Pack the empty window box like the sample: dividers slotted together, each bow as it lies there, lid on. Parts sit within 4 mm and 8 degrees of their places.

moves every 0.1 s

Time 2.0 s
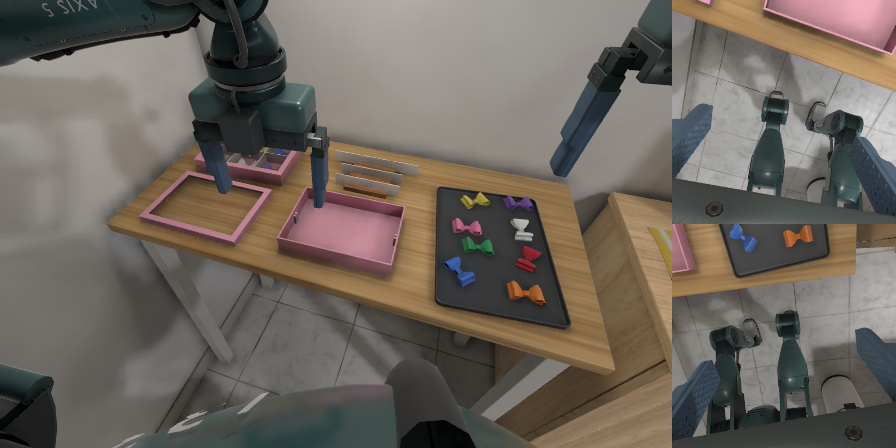C545 R565542304499600500597501477110e619501254 L483565327501600500598499478110e409522315 E512546

hold
B504497497
B512490490
B523481482
B531475476
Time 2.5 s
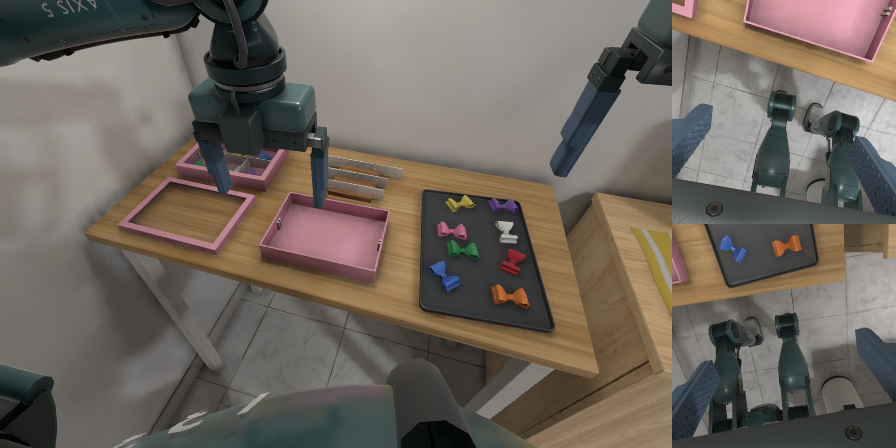C545 R565541304500600500597500477110e617501254 L483565327501600500598499478110e407522313 E512546

B534473474
B530476477
B521483484
B509492493
hold
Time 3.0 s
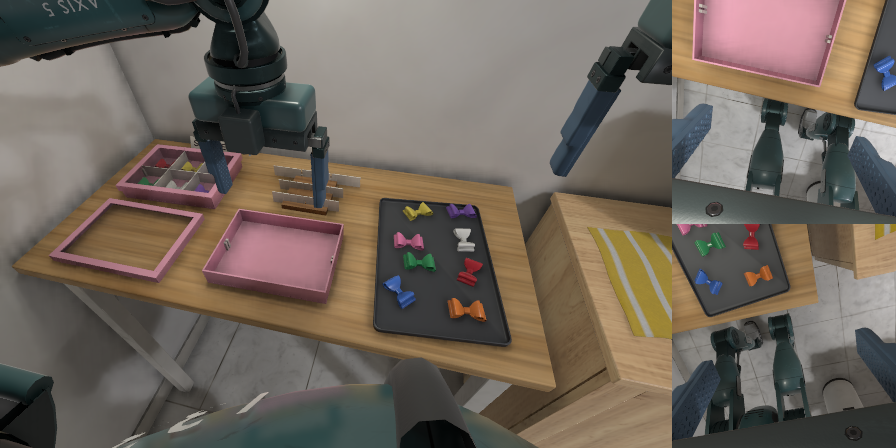C545 R565542304499600500597501477110e618501254 L483565327500600500598500478110e409522315 E512546

B499501500
B501500499
B503498498
B504497497
B504496496
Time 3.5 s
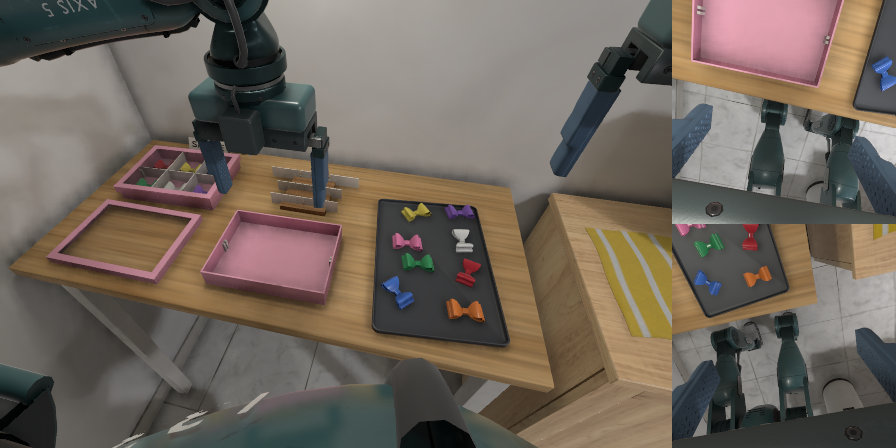C545 R565542304499600500597501477110e619501254 L483565327501600500598499478110e409522315 E512546

B505496496
B506496496
B506495496
B506495495
B507495495
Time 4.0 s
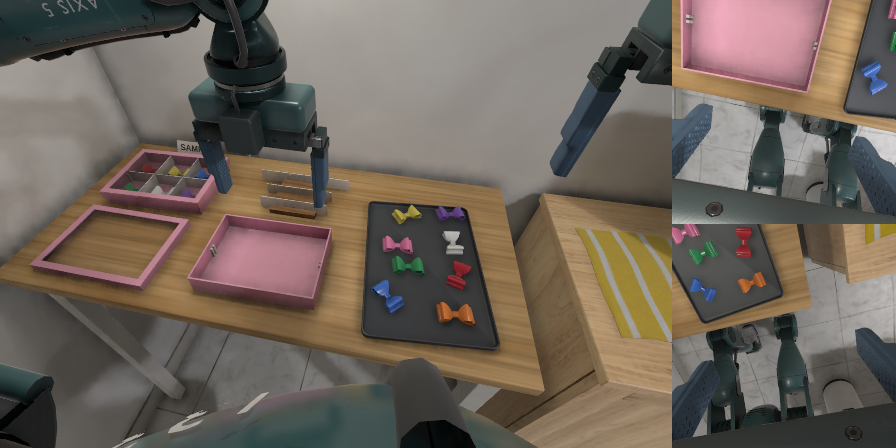C545 R565542304499600500597501477110e618501255 L483565327501600500598499478110e408522314 E512546

B508494494
B508494494
B508493494
B508493494
B508493493
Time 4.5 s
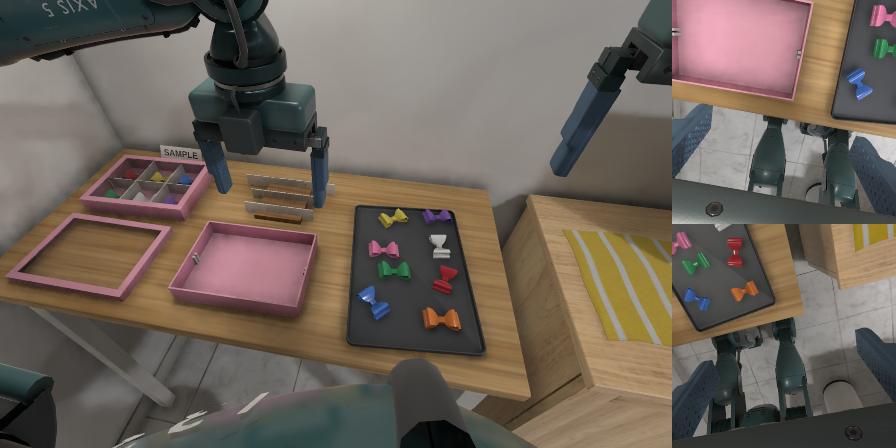C545 R565542304499600500597501477110e618501254 L483565327501600500598499478110e408522314 E512546

B509494493
B509493493
B509493493
B508493493
B508494494
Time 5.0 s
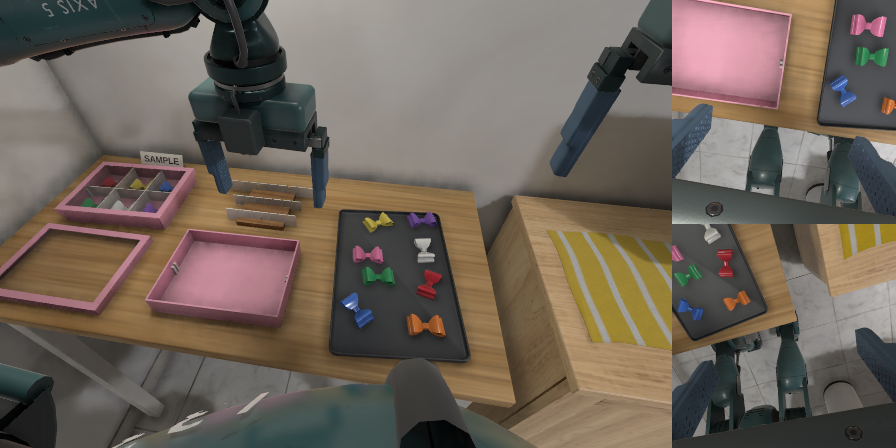C545 R565542304499600500597501477110e618501254 L483565327501600500598499478110e408522314 E512546

B508494494
B508494494
B508493494
B508494494
B507494494
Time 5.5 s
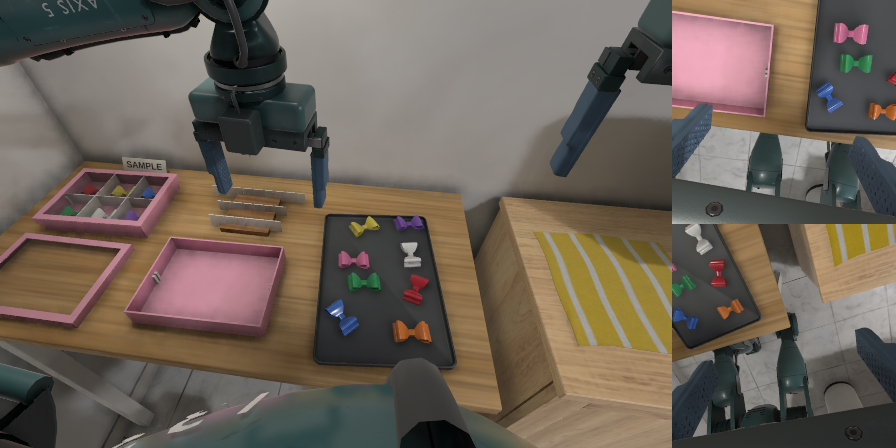C545 R565542304499600500597501477110e618501254 L483565327501600500598499478110e408522314 E512546

B506495495
B506495496
B505496496
B505497496
B504497497
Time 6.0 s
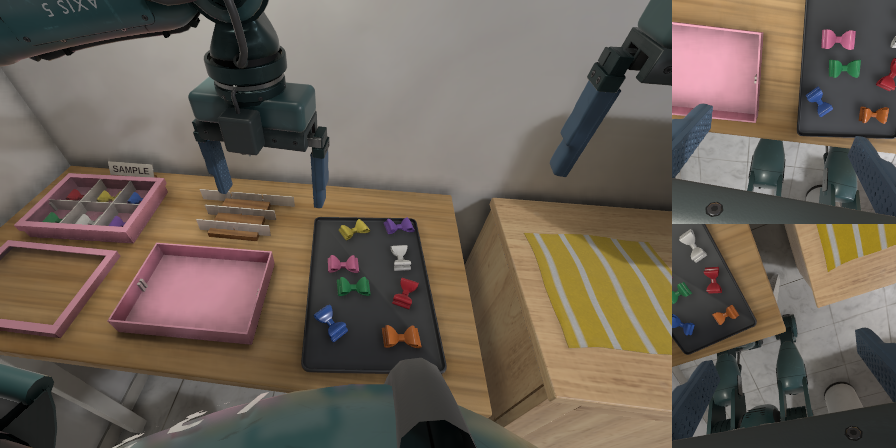C545 R565542304499600500597501477110e619501254 L483565327501600500598499478110e409522315 E512546

B503498498
B502498498
hold
B501499499
hold
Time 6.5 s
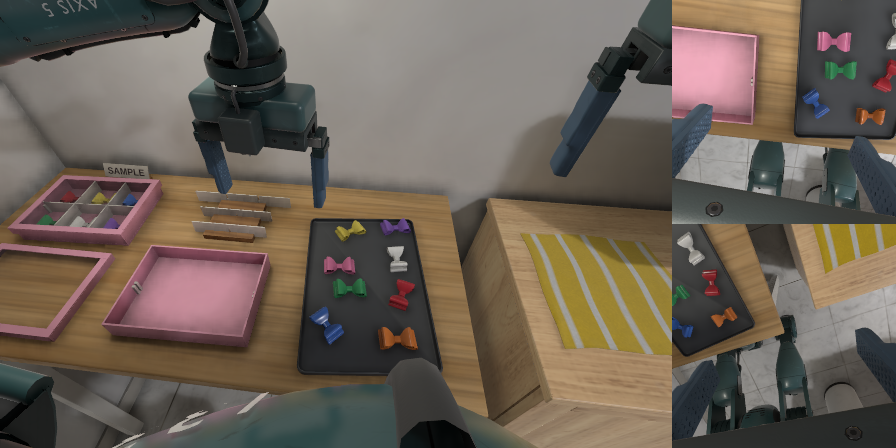C545 R565542304499600500597501477110e619501254 L483565327501600500598499478110e409522315 E512546

hold
hold
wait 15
R500500500500500500460 L497505506500495500460
R500500500500500500460 L493511513500489500460
R500500500500500500462 L488517521500482500460
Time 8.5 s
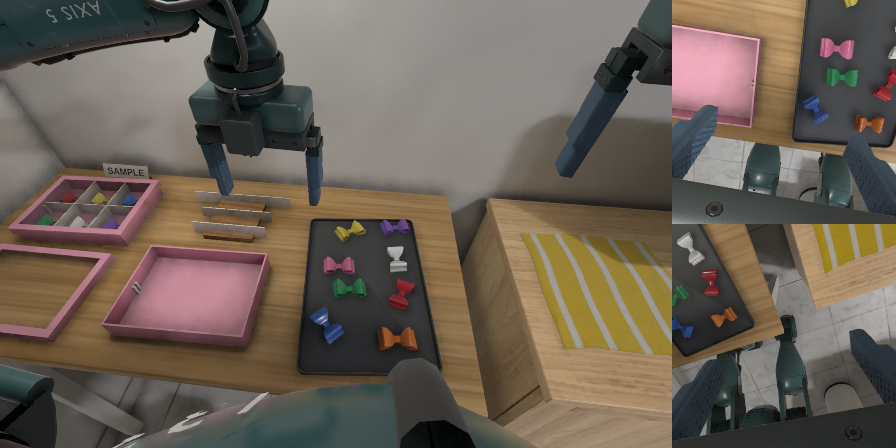C545 R565542304499600500597501477097e619501254 L481567329501600500599499485098e408523315 E512546

L485521526500477500460
L483524529500475500460
L483524530500475500460
L483524530500474500460
L483524530501474500500
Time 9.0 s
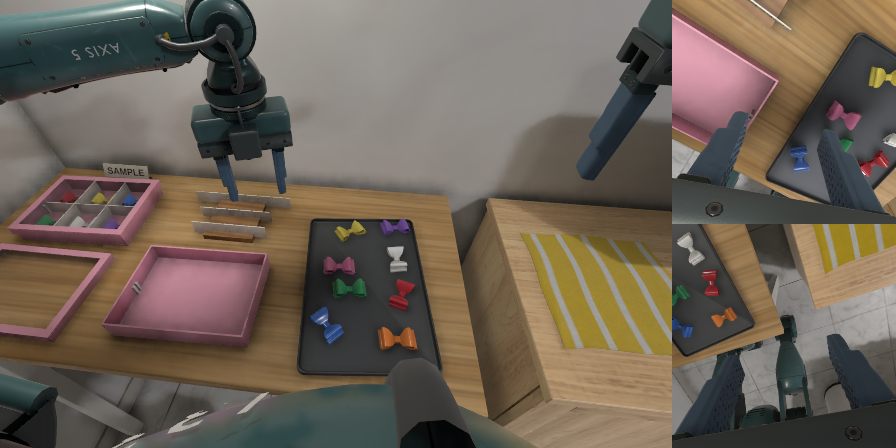C545 R565542304499600500597501477068e619501254 L473579344501600500596499529053e404529314 E512546

L483524531501474500500
L483525531500474500500e502506502
L483525530500474500500
L484523530501475501500
L483524530501475501500
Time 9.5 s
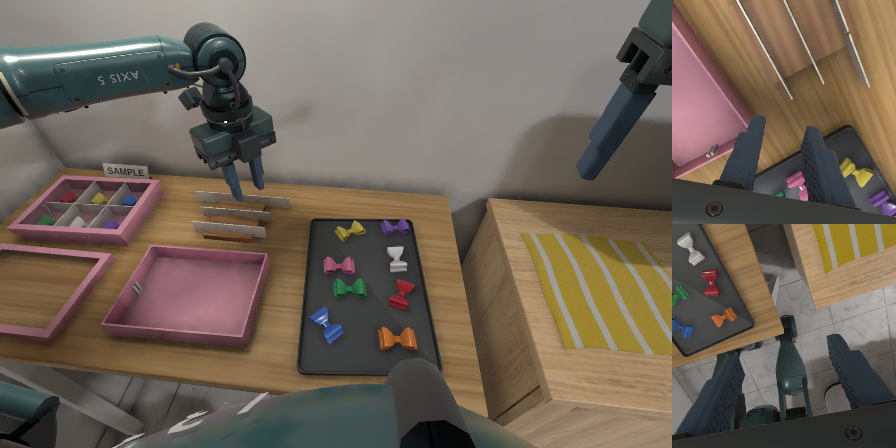C545 R565541304499600500597501477068e619501254 L464591361500600500572500570031e405533314 E512546

L484524530500474500500
L483524530500474500500
L483524530501475500500
L484523529501475501500
L485521527501477500500
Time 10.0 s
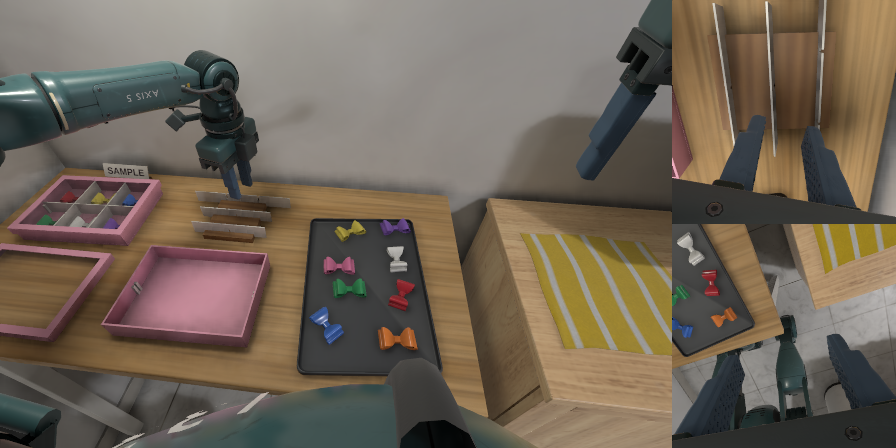C545 R565541304499600500597501477068e619501254 L455604377500600500532500595031e410539317 E512546

L489517522501482500500
L492512515500487500500
L496506508500493500500
hold
hold
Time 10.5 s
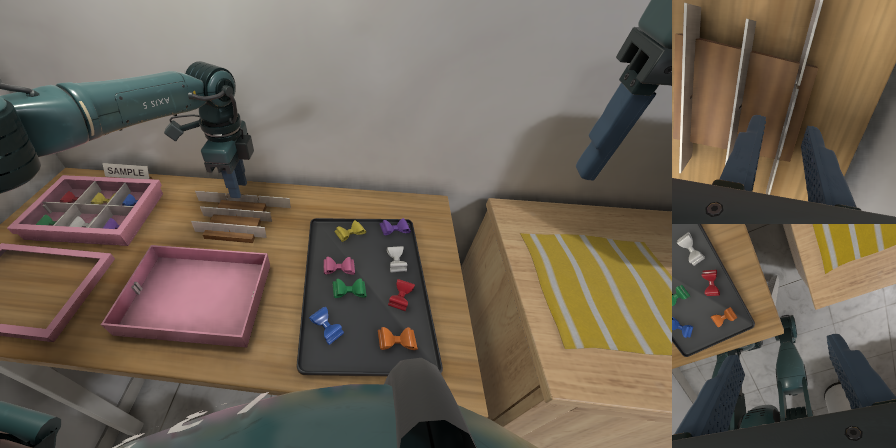C545 R565542304499600500597501477068e619501254 L452610383500600500511500599031e415542319 E512546

hold
L501507502501500500487
L502514503
L502518502
L501516501
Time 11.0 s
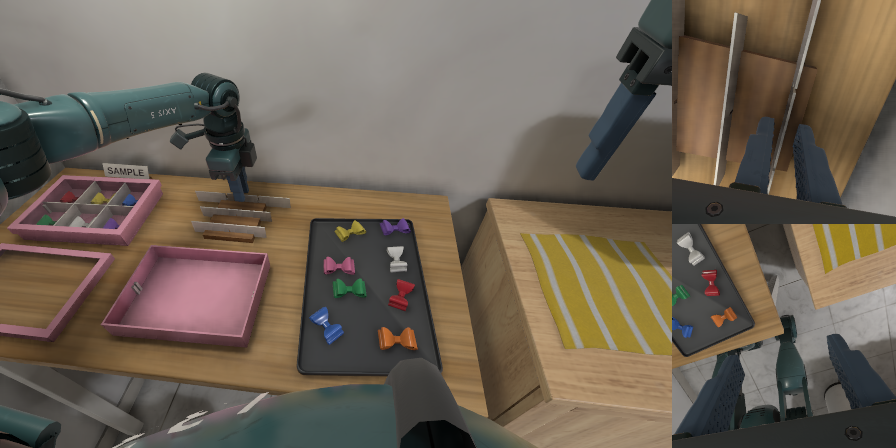C545 R565542304499600500597501477068e619501254 L452615384500600501511499599018e416544320 E512546

L500511500
hold
hold
L500500500500500500482
hold
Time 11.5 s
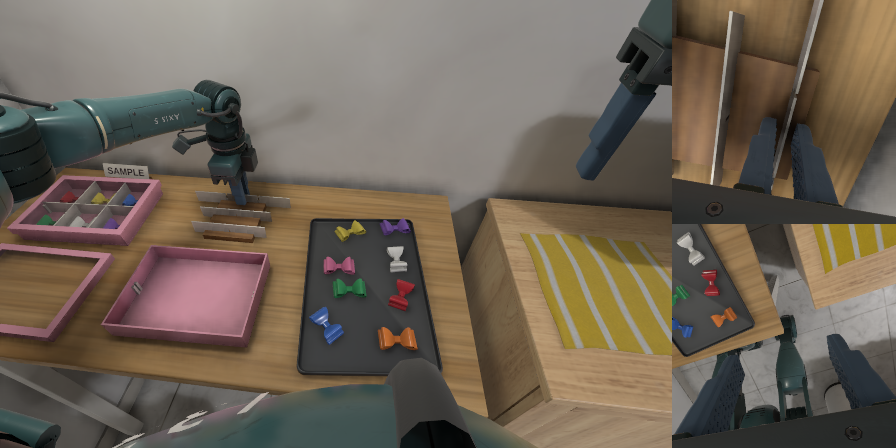C545 R565542304499600500597501477068e619501254 L452617384500600501511499599014e416546320 E512546

hold
hold
hold
hold
L500488500
L500475498
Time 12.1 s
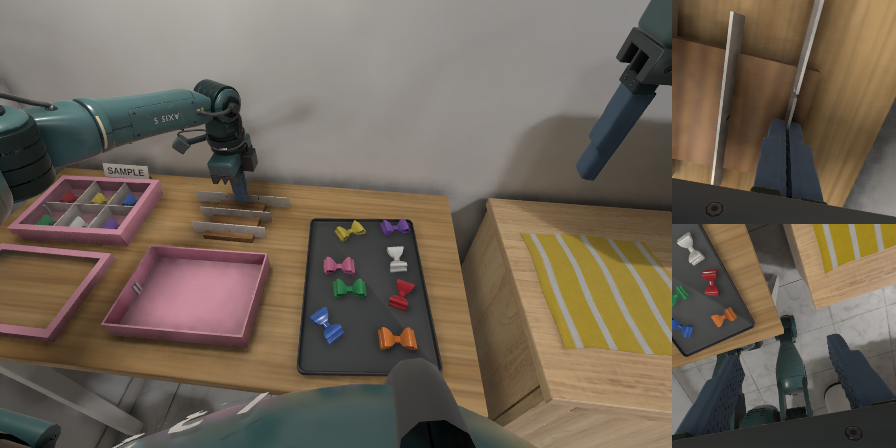C545 R565542304499600500597501477068e619501254 L452616384500600500512499599001e416545320 E512546

L499461491
L497457481
L493466465
L491481450e460486474
L490493443499499500500
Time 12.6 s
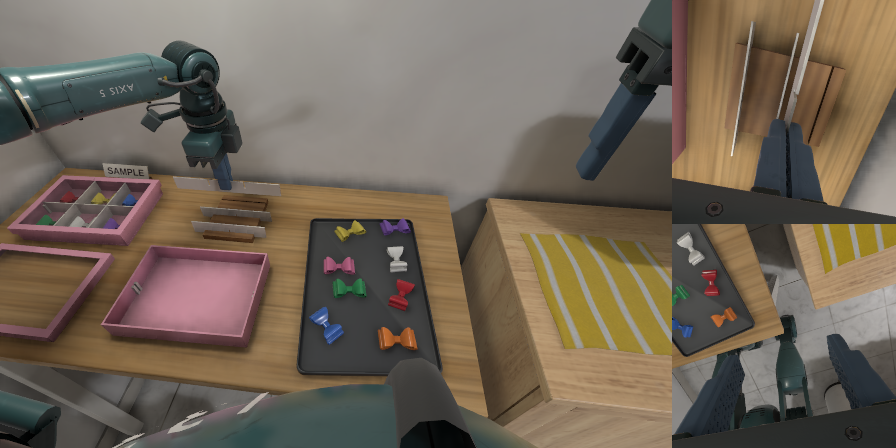C545 R565542304499600500597501477068e619501254 L450599371500600501512499599001e402537312 E512546

L490498440
L489500440
L489501441
L490501442499499500500
L491503446
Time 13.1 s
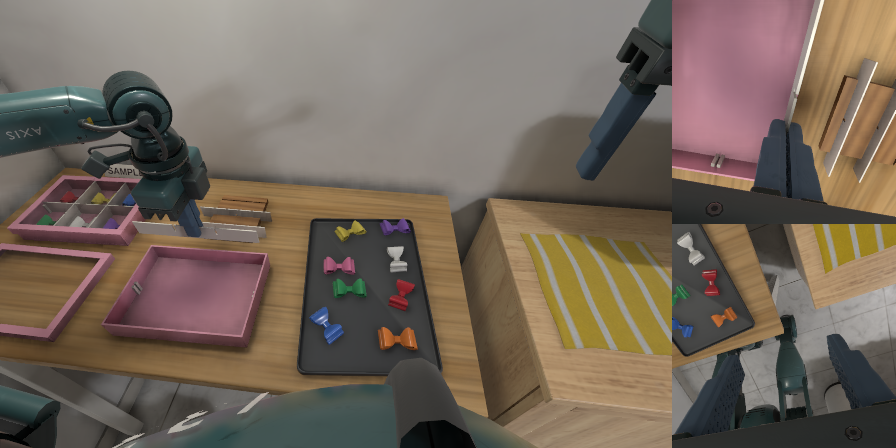C545 R565542304499600500597501477068e619501254 L445598343500600501511499599001e384537295 E512546

L493505458
L495507472
L498505486
hold
hold
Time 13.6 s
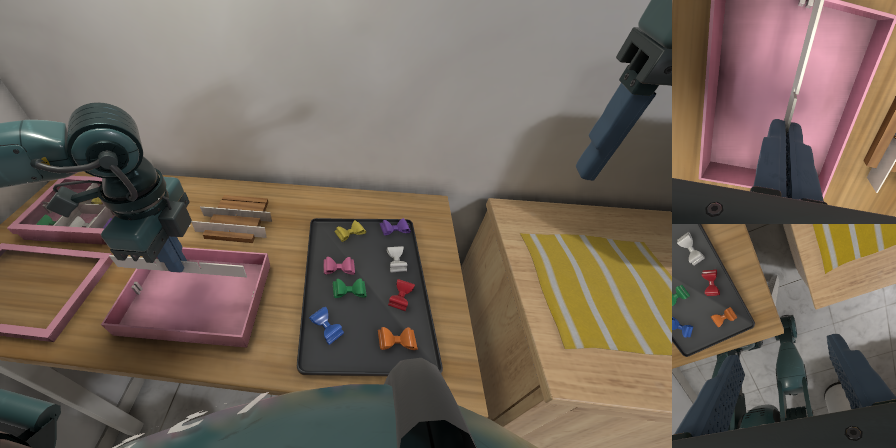C545 R565542304499600500597501477068e619501254 L442600327500600501510499600001e379538287 E512546

hold
L503509499499500497500
L506517498499500494500
L504518498
L501513499
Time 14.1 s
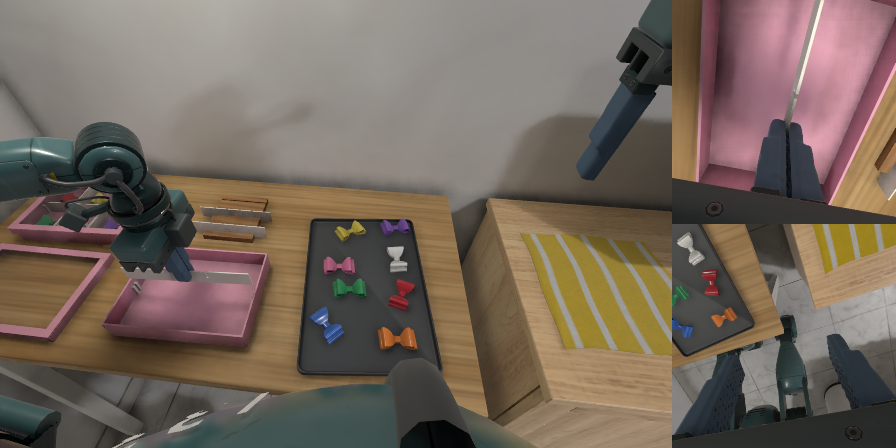C545 R565542304499600500597501477068e619501254 L443606326505600499510500600001e378539286 E512546

L500509500
L500507501
L498506501
L496505500
L497505500
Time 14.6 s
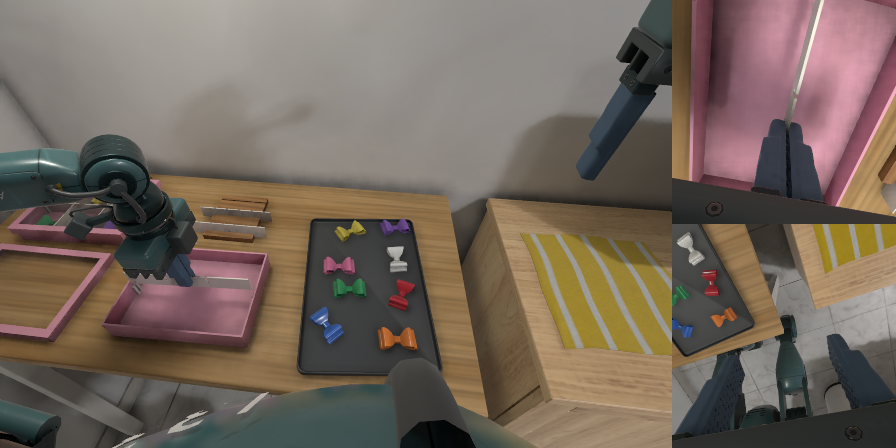C545 R565542304499600500597501477068e619501254 L442610327505600500510500600001e378540286 E512546

L499505500500500501500
L501505500500500502500
L502505500501500503500
L501505500501500503500
L501505500e503497506
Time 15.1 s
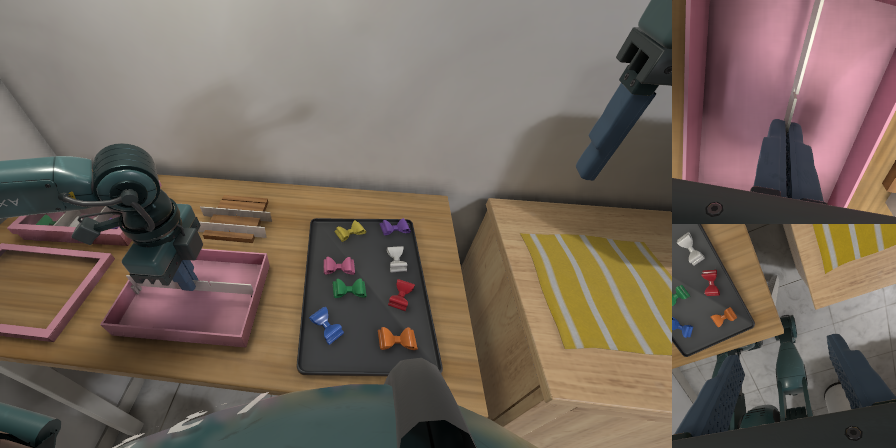C545 R565542304499600500597501477068e619501254 L443612326501600500510500600001e379541288 E512546

L500507500500500501500e503499504
L500508500e502501503
L500510499
L500508500
L500506500
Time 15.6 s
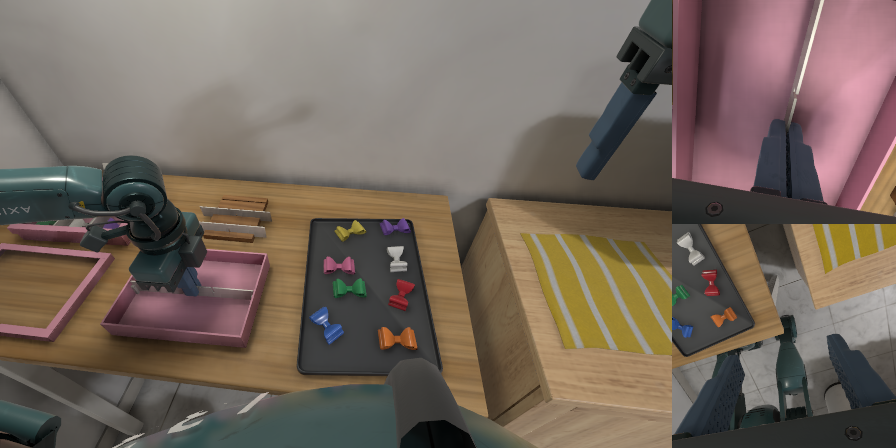C545 R565541304499600500597501477068e619501254 L443616326500600500510500600001e380541290 E512546

L500504500
hold
L500501500
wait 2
L500501500500500500513
hold
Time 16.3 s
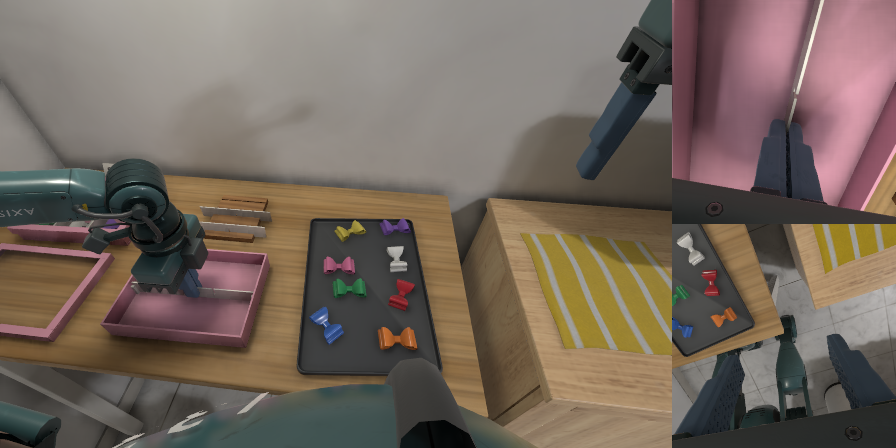C545 R565541304499600500597501477068e619501254 L443617327500600500510500600002e381541290 E512546

L500500500
hold
L500493500
L500483500
L500476509500500500516
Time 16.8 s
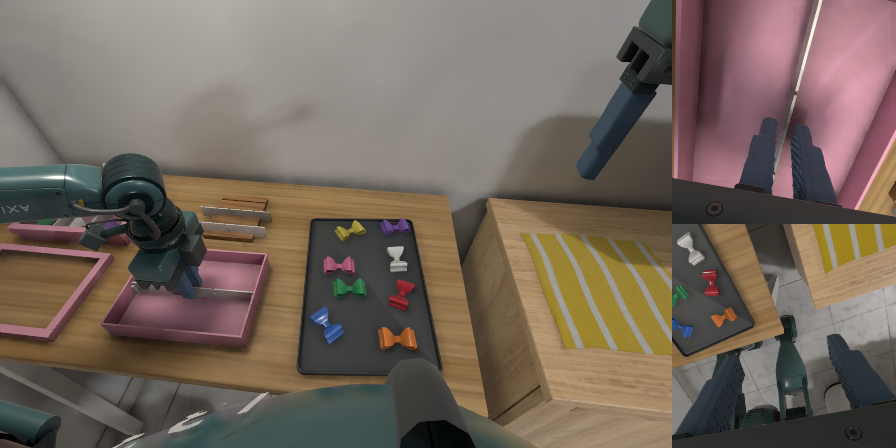C545 R565541304499600500597501477068e619501254 L443614326500600500510500600014e380540289 E512546

L501474523
L502481539
L503492551500501500500
L504502556
L504505556500501500500e526497532
